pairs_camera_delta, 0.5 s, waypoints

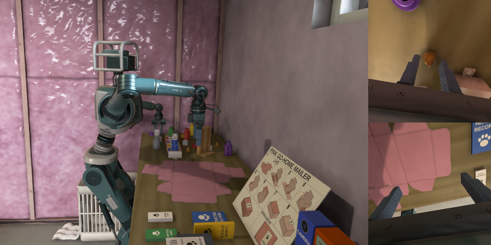R 57 74 1315, -4 98 21, 6 21 -98, 110. L -201 88 2312, -3 98 21, 99 1 11, 37. Base. Camera 1424, 4 -98 -21

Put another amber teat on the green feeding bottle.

R: position x=+0 y=+0 z=+0 | L: position x=+0 y=+10 z=+2 rotation rx=+0.1 ry=+0.0 rz=-0.1 | base forward=+0 left=+0 turn_left=+0.0
